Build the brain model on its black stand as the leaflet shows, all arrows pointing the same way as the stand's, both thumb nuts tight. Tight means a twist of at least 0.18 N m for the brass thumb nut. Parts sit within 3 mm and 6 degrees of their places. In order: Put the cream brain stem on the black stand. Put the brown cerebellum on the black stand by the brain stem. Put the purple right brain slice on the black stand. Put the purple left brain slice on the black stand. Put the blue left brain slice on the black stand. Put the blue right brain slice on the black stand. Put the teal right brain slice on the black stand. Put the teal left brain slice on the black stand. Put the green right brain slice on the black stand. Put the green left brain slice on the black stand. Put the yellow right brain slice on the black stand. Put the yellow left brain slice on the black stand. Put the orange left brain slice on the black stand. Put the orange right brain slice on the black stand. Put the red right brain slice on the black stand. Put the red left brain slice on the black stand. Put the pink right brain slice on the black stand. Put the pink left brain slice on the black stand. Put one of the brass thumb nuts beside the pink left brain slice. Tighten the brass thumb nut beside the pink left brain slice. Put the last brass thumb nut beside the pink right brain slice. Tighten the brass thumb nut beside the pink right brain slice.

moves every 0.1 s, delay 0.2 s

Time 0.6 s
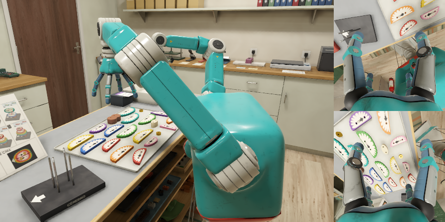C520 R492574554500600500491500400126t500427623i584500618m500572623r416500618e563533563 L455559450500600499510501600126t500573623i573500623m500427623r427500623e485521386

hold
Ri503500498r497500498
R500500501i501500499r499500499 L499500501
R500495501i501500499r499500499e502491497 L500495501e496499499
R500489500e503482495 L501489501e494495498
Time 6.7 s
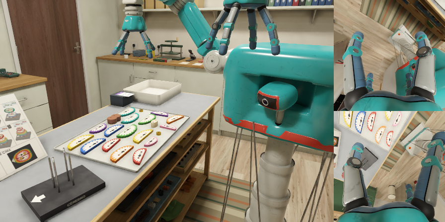C520 R473527467500600500578500437126t500427623i595500610m500572623r405500610e511478528 L539513378500600500423500564126t500573623i573500623m500427623r427500623e603484367

R499500501 B497518551
B497520538
R499500502 B497522522
L497499502
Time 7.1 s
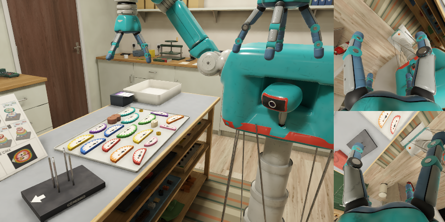C520 R471527442500600500588500452126t500427623i595500610m500572623r405500610e498478509 L552513366500600500413500549126t500573623i573500623m500427623r427500623e617484368

hold
R499500504500501500500
hold
hold
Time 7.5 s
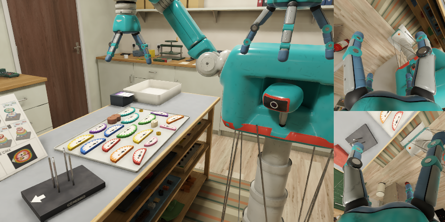C520 R471527438500600500589500455126t500427623i595500610m500572623r405500610e496478506 L554513365500600500411500546126t500573623i573500623m500427623r427500623e620485368

R499500501
hold
hold
hold
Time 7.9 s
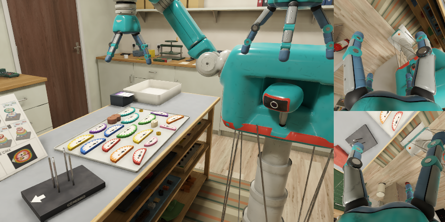C520 R471527438500600500589500455126t500427623i595500610m500572623r405500610e496478506 L555513365500600500411500545126t500573623i573500623m500427623r427500623e620485369

hold
R499502501 L498501501 B500500500
R499509502e508501496 L499508501e507512490
R499517502e511508495 L499516500e506524488
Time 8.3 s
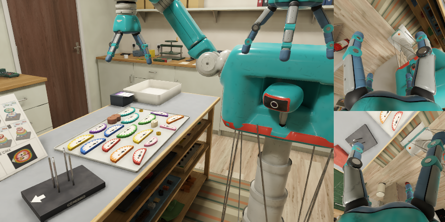C520 R471527438500600500589500455126t500427623i595500610m500572623r405500610e496478506 L555513365500600500411500545126t500573623i573500623m500427623r427500623e620485369

R499522501e510514495 L498522500e505529489
R499521501e509514496 L498521501e506527490
R499517502e509512496 L498516502e506523491
R500509502e509504497 L499507502e506514492
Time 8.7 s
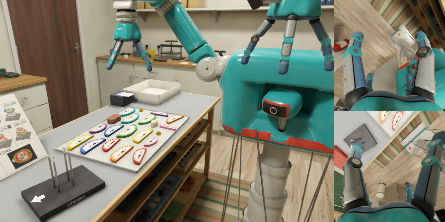C520 R471534437500600501589500455126t500427623i595500610m500572623r405500610e498482505 L555520365500600500411500545126t500573623i573500623m500427623r427500623e620493367

hold
hold
R499501503
hold
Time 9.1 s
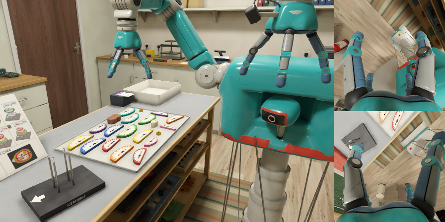C520 R471538437500600500589500455126t500427623i595500610m500572623r405500610e500486504 L555524365500600500411500545126t500573623i573500623m500427623r427500623e619499366

L498500501
R499500501e496503501
Re483513504
Re476521505
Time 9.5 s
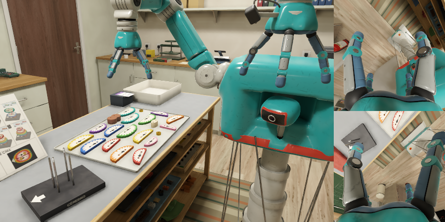C520 R471538438500600500589500455126t500427623i595500610m500572623r405500610e500486504 L555524365500600500411500545126t500573623i573500623m500427623r427500623e619499366

Re475523503
Re477523500
Re479521498
Re483519496 L498499501
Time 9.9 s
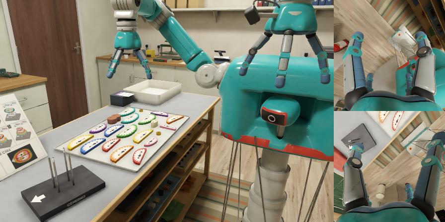C520 R471538438500600500589500455126t500427623i595500610m500572623r405500610e489495507 L555524365500600500411500545126t500573623i573500623m500427623r427500623e619499366

R499501502e487515495
Re490511494
Re494506494
Re496504495
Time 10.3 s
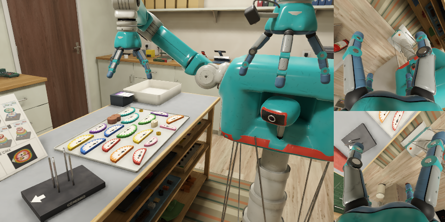C520 R471538438500600500589500455126t500427623i595500610m500572623r405500610e480506507 L555524365500600500411500545126t500573623i573500623m500427623r427500623e619500366

R500501502500500499500e498502495
Re499500495
R499500501e499500495
Re499499494
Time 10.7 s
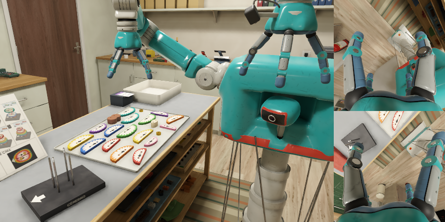C520 R471538438500600500589500455126t500427623i595500610m500572623r405500610e476511506 L555524365500600500411500545126t500573623i573500623m500427623r427500623e619499366

hold
R500501501e499499495
R500500501500499500500e499500494
R499501501e499500494
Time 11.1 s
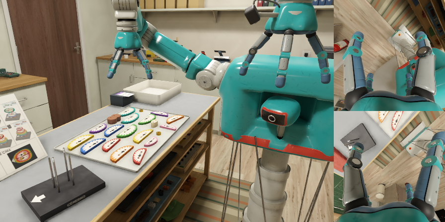C520 R471538438501600500589500455126t500427623i595500610m500572623r405500610e475513505 L555524365500600500411500545126t500573623i573500623m500427623r427500623e619499366

hold
hold
hold
R496504512t500508500m500493500
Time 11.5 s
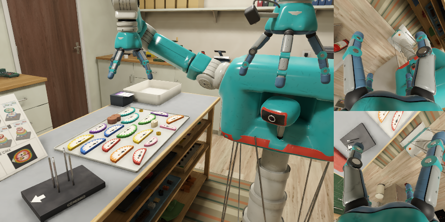C520 R471538438500600501589500455126t500427623i595500610m500572623r405500610e474514505 L555524365500600500411500545126t500573623i573500623m500427623r427500623e619499366

R493507523t500512500m500488500
R491509527t500512500
R492509526t500509499m500490499
R493510525t500507500m500489500e502511517
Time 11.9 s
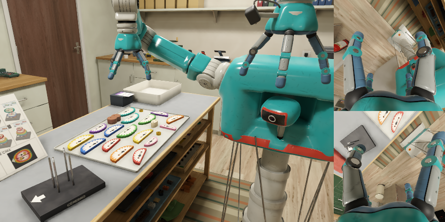C520 R470540442500600500589500455119t500434624i595500610m500566624r405500610e474518508 L555524365500600500411500545126t500573623i573500623m500427623r427500623e619499366

R493511525t500505500m500489500e505507520
R491517535t500505500m500488500e509511529
R490525548500499500500t500506500m500489500e514521540
R491533554t500507500m500489500e519528545
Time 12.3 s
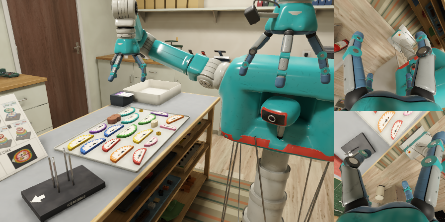C520 R468544453500600500589500455096t500444623i595500610m500553623r405500610e475524518 L555524365500600500411500545126t500573623i573500623m500427623r427500623e619499366

R493537554500499500500t500508500m500488500e523532543
R495538552t500508500m500488500e528533542
R497539552500499500500t500508500m500488500
R499539553t500508500m500495500e538529536
